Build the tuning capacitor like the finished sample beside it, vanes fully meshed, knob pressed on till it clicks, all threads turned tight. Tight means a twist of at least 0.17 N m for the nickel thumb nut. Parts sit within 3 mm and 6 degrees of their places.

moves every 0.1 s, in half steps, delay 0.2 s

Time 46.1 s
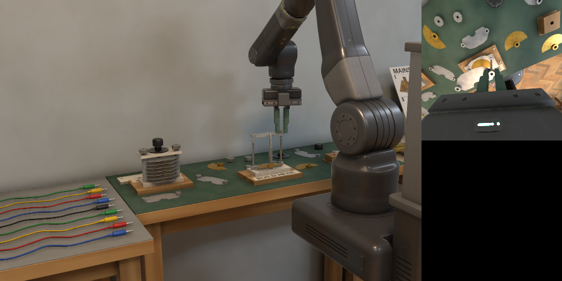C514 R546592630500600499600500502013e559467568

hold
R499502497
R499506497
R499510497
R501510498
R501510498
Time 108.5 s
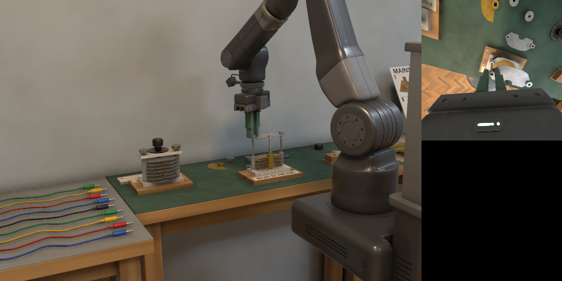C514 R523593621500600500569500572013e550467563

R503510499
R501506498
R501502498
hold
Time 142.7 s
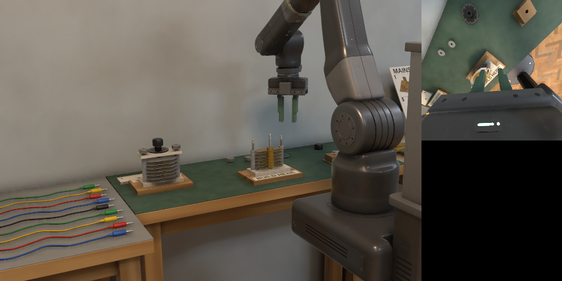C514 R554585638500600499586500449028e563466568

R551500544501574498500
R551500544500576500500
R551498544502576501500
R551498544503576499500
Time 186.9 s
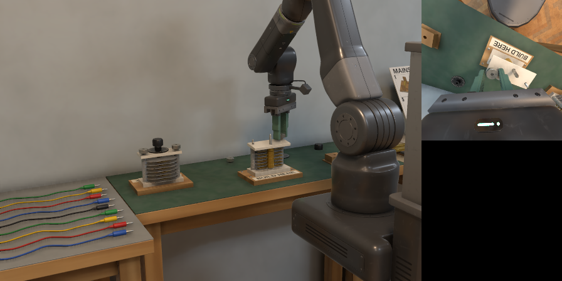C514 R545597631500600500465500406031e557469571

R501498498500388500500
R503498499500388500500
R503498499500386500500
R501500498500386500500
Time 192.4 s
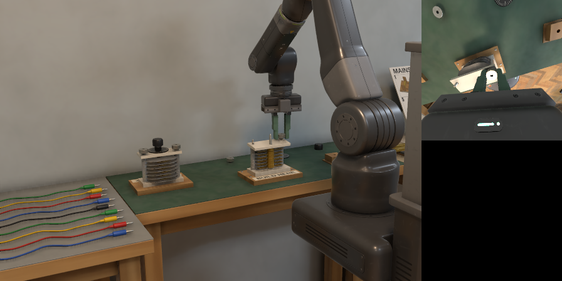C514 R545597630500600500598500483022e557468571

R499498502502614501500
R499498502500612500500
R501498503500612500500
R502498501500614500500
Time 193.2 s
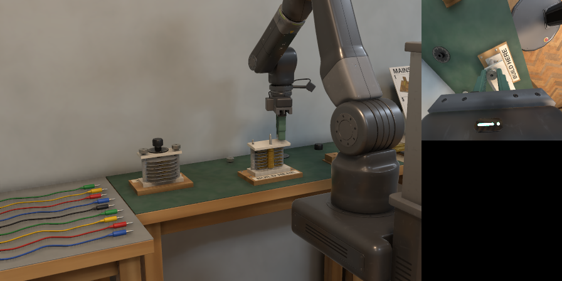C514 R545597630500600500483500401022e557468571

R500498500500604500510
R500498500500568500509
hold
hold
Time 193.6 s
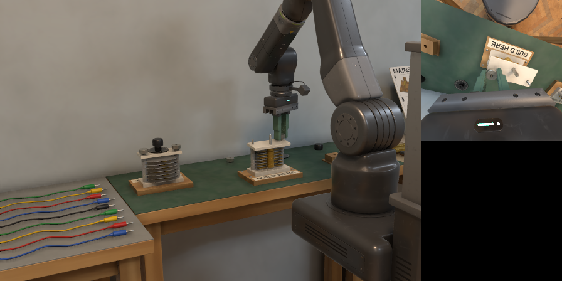C514 R545597631500600500423500437031e557468571

hold
hold
R501500496500454500500
R501500496500408500500
R501498498500388500500
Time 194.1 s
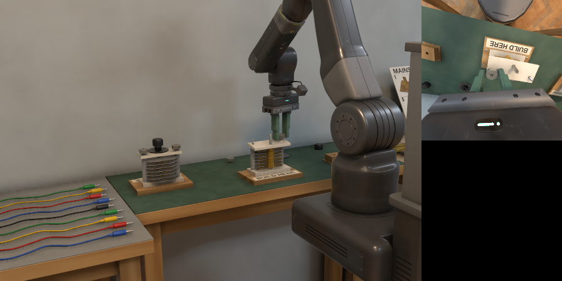C514 R545597631500600500425500434031e557468571

R503498499500388500500
R503498499500386500500
R501500498500386500500
R501498498500386500500
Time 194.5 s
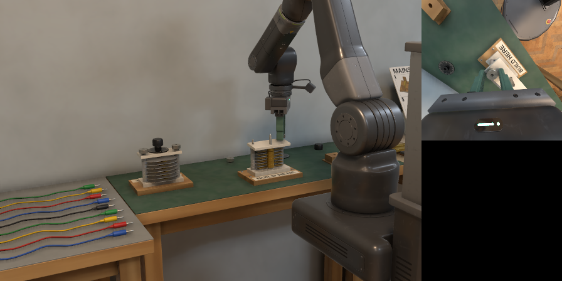C514 R545597631500600500507500400031e557468571

R501498498500388500500
R501498498500388500500
R501500498500386500500
R501500498500386500500
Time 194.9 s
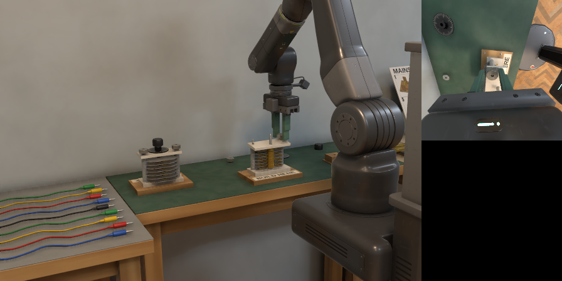C514 R545597631500600500578500438031e557468571

R501498498500388500500
R501498498500388500500
R501498498500386500500
R501498498500386500500
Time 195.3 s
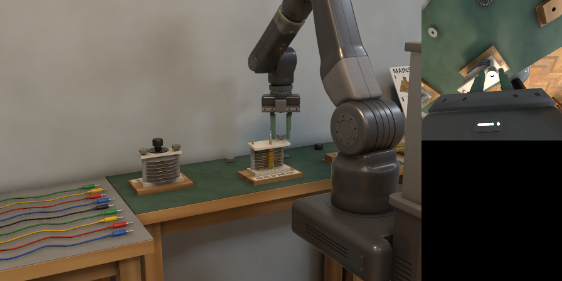C514 R545597631500600500600500506031e557468571

R501498498500386500500
R501500498500388500500
R501500498500388500500
R501498498500386500500
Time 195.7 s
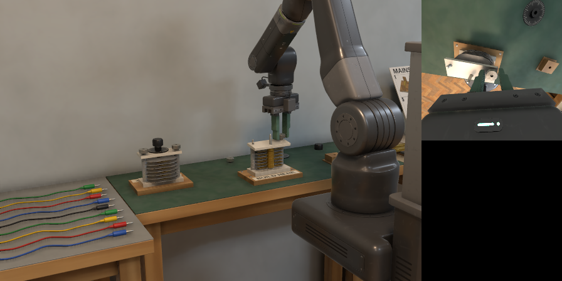C514 R545597630500600500563500578031e557468571

R501498498500386500500
R502498501500386500500
R502498501500388500500
R501498498500388500500
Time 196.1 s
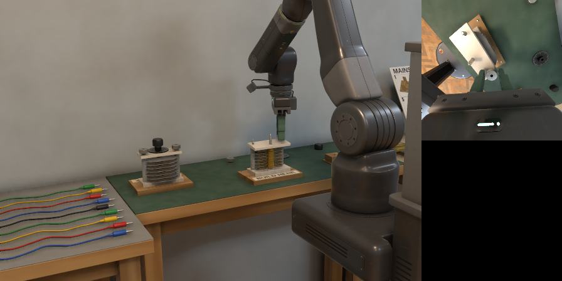C514 R545597631500600500474500597031e557468571

R501500496500386500500
R501500498500386500500
R501498498500386500500
R501498498500388500500
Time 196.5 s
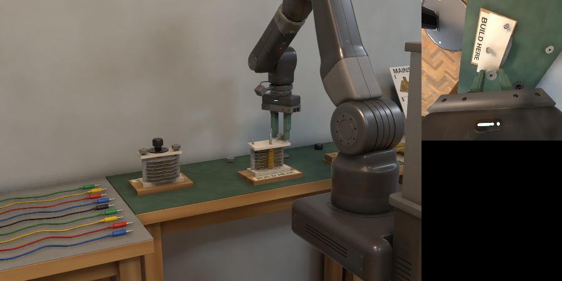C514 R545597630500600500416500555031e557468571

R501498498500396500500
R501500498500432500500
hold
hold
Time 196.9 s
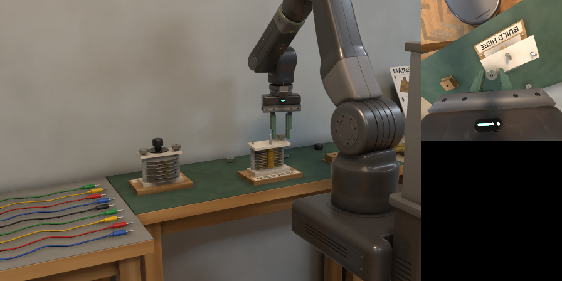C514 R545597631500600500402500481031e557468571

R501498498500500500484
hold
hold
hold
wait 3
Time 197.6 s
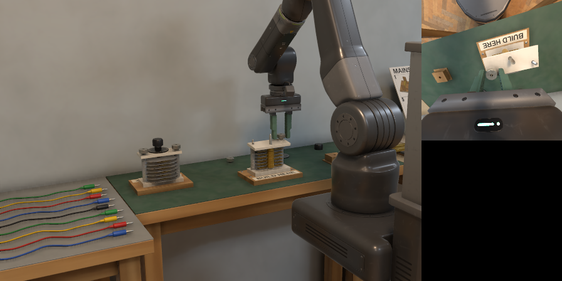C514 R545597630501600500403501476031e557468571

hold
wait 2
R501498498499546502500
R501500498502594501500
R501500498502612501500
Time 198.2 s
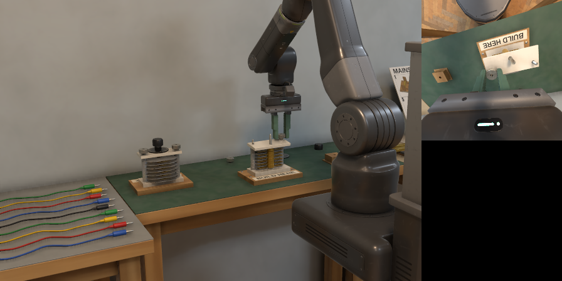C514 R545597631501600500402501479024e557468571

R501500498500612500500
R499500497500614500500
R498500499500614500500
R498500499500614500500
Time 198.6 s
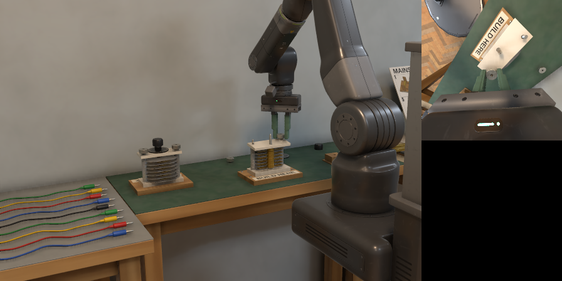C514 R545597630500600500424500565024e557468571

R498500499500614500500
R498500499500612500500
R498500499500612500500
R498500499500614500500
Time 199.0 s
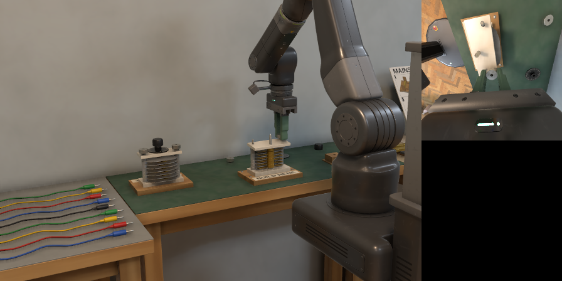C514 R545597630500600500487500599024e557468571

R498500499500614500500
R497500501500614500500
R497500501500614500500
R499500502500612500500
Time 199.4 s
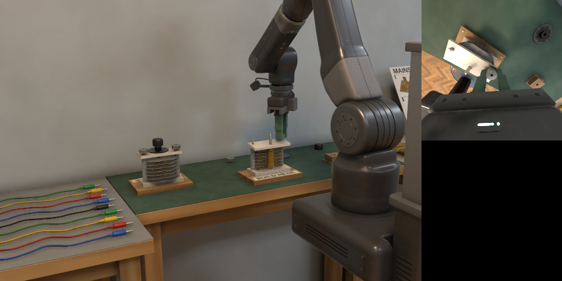C514 R545597630500600500565500576024e557468571

R499500502502612501500
R499500502502614501500
R499500502500614500500
R499500502500614500500
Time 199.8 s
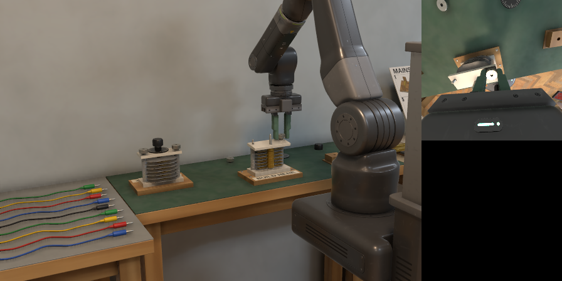C514 R545597630500600500600500503024e557468571

R499500502501614498500
R499500502501612498500
R501498503500612500500
R502498501500614500500
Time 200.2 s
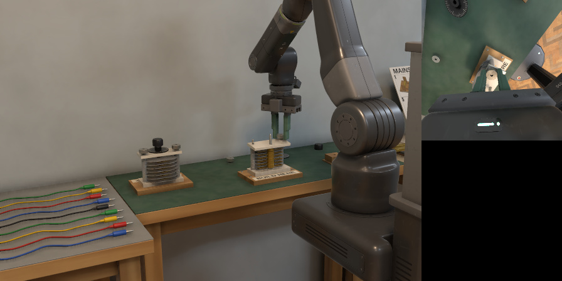C514 R545597630500600500569500428024e557468571

R502500501501614498500
R502500501501614498500
R502500501500612500500
R502498501500612500500
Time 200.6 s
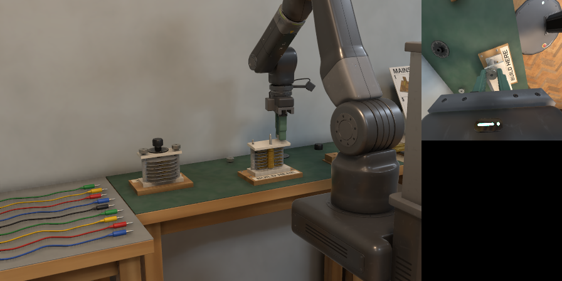C514 R545597630500600500493500400024e557468571

R500498500500606500510
R500498500500568500507
R501498498500526500500
hold
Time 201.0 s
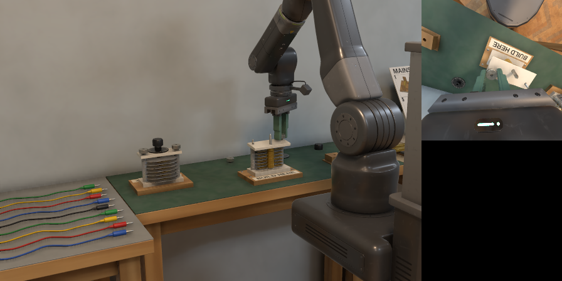C514 R545597630500600500425500433024e557468571

hold
hold
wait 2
R501500498500454500500
R501500498500406500500
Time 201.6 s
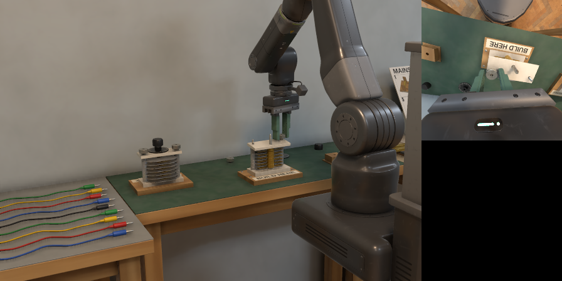C514 R545597630500600500422500437031e557468571

R501498498500388500500
R501498498500388500500
R501498498500386500500
R503500499500386500500
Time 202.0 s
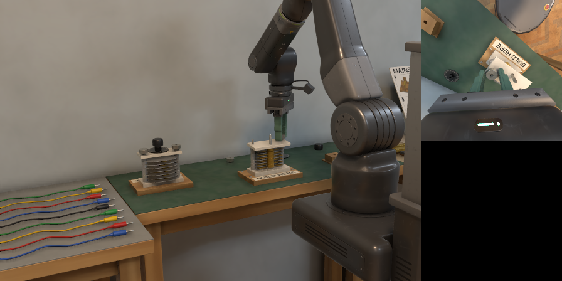C514 R545597630500600500475500403031e557468571

R503500499500388500500
R501498498500388500500
R501498498499386502500
R501498498499386502500
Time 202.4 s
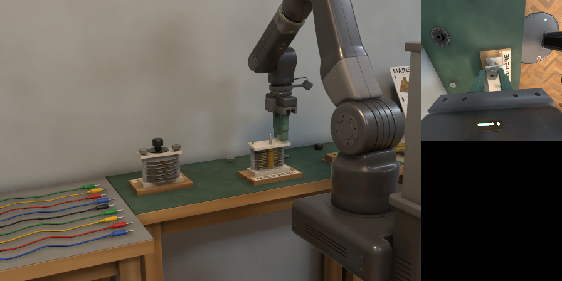C514 R545597631501600500555500417031e557468571

R501500498500386500500
R501498498500386500500
R501498498500388500500
R500498500500388500500
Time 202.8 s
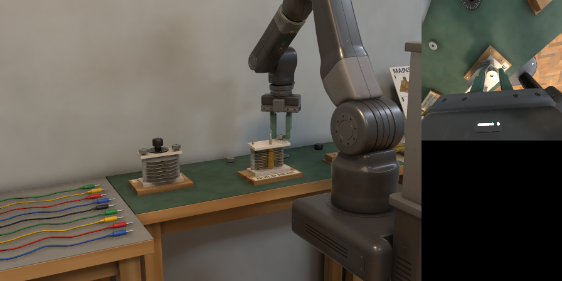C514 R545597630500600500600500496031e557468571

R501500498500386500500
R501500498500386500500
R501498498500388500500
R501498498500388500500
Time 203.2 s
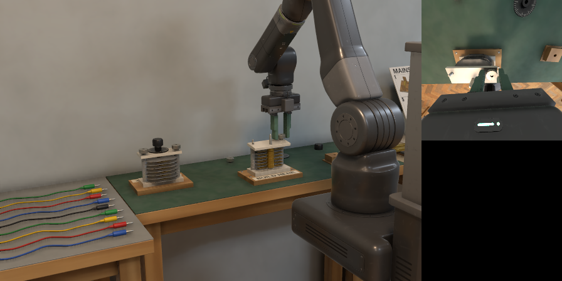C514 R545597631500600500577500563031e557468571

R501498498500386500500
R501500498500386500500
R501498498500386500500
R501498498499388502500
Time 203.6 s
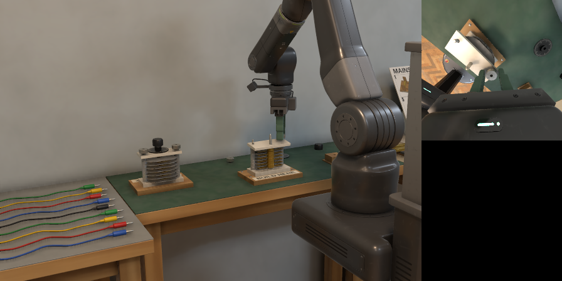C514 R545597631500600500505500600031e557468571

R503498499499388502500
R503500499500386500500
R501500498502386501500
R499498497502386501500
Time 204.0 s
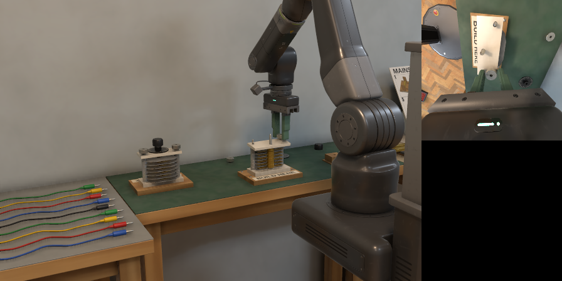C514 R545597631500600500430500571031e557468571

R501498498500388500500
R501498498500396500500
R501500498500434500500
R501498498500474500500
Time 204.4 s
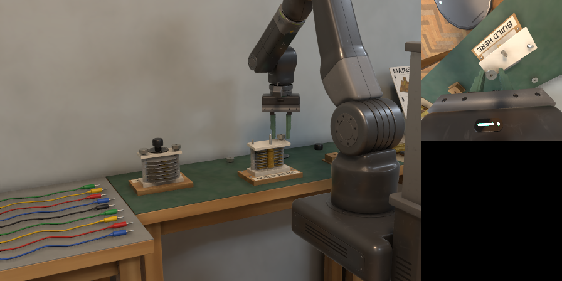C514 R545597630500600500400500496031e557468571

hold
R503498499500500500485
hold
R501500498
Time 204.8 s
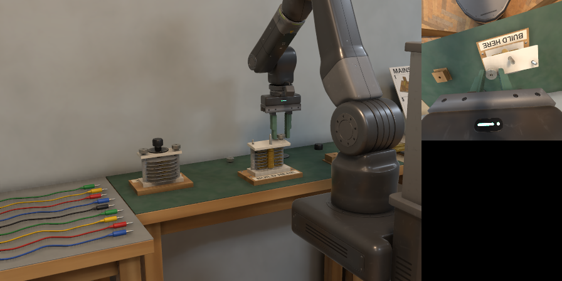C514 R545597631500600500403500476031e557468571

hold
hold
hold
R501500498500500500492
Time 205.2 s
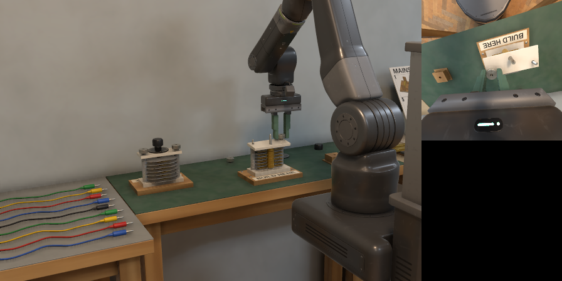C514 R545597631500600500403500476023e557468571

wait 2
R501500498500546500500
R501500498502594501500
R501500498502612501500
R501500498500612500500
R499500497500614500500
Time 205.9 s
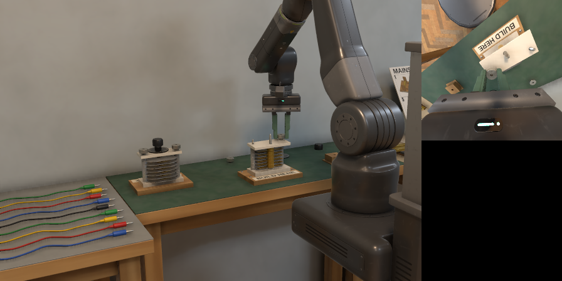C514 R545597631500600500408500539022e557468571

R498500499500614500500
R498500499500614500500
R498500499500614500500
R498500499500612500500
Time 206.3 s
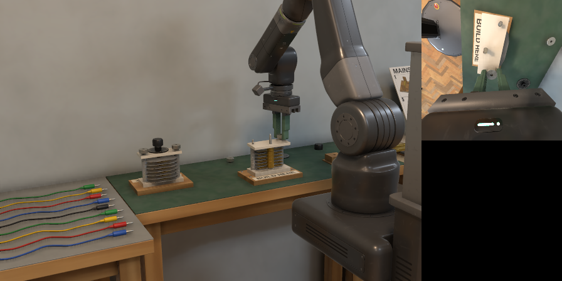C514 R545597630500600500467500594022e557468571

R498500499500612500500
R498500499500614500500
R498500499500614500500
R497500501500614500500
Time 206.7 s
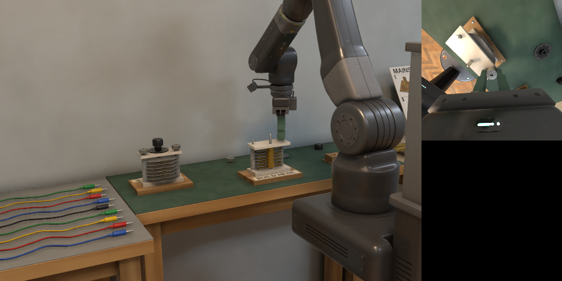C514 R545597630500600500538500592022e557468571

R497500501500614500500
R499500502502612501500
R499500502502612501500
R499500502500614500500
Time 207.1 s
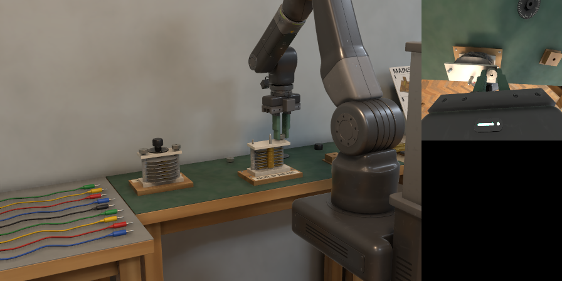C514 R545597630500600500594500534022e557468571

R499500502500614500500
R499500502501614498500
R499500502501614498500
R499500502500612500500
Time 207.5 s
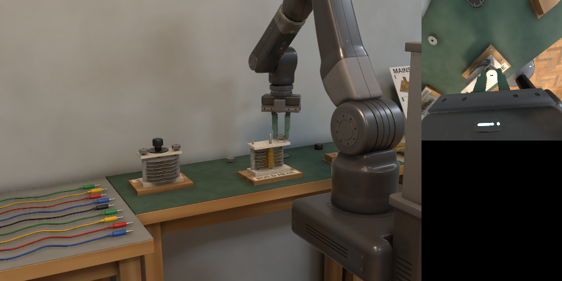C514 R545597630500600500588500453022e557468571

R500500500500612500500
R502500501500614500500
R502500501500614500500
R502500501500614500500
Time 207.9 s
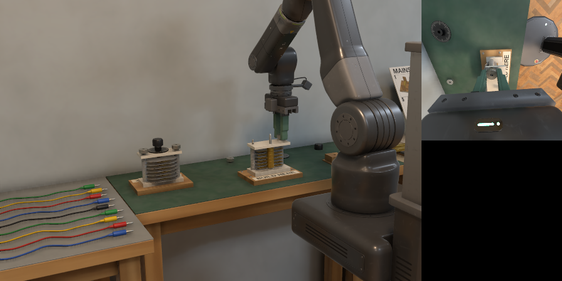C514 R545597630500600500524500403022e557468571

R502500501500614500500
R502500501500612500500
R500500500500604500510
R500500500500568500509
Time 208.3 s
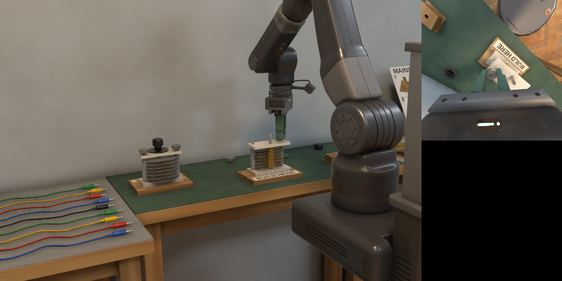C514 R545597630500600500445500417022e557468571

hold
hold
hold
hold
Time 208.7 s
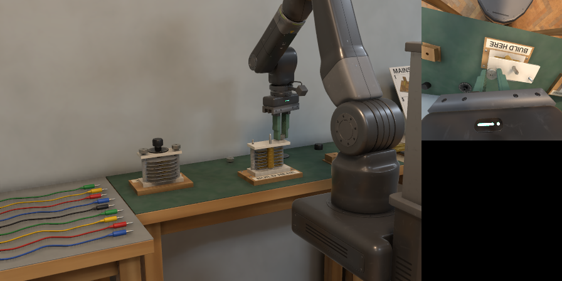C514 R545597631500600500423500437031e557468571

hold
hold
R501498496500454500500
R501498496500410500500
R501498498500390500500
